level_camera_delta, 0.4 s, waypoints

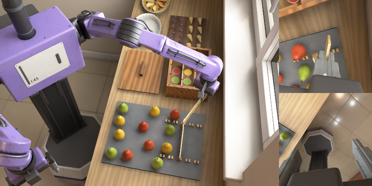R -301 806 245, 0 100 0, -80 0 -60, 94. L 270 1035 673, 0 100 0, 80 0 -60, 3. Base. Camera 1205, -1 83 56, 100 1 0

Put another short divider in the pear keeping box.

R500500501 L520500600501557500497 B500500500
